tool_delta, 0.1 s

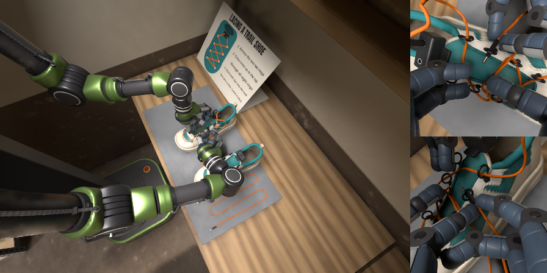R 19 700 325, 2 49 87, 95 27 -18, 0, tips 0 -8 145, 12 6 145, -12 -21 97. L -3 679 371, 49 86 15, -60 46 -66, 14, tips 0 16 129, 12 -15 131, -12 -15 131. Base. Camera 800, 0 91 41, 100 0 0

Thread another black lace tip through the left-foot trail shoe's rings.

R502497503506505508500t500501500i500499500m500499500 L500500501499499500501t500500500i500500500m500500500 B500500500
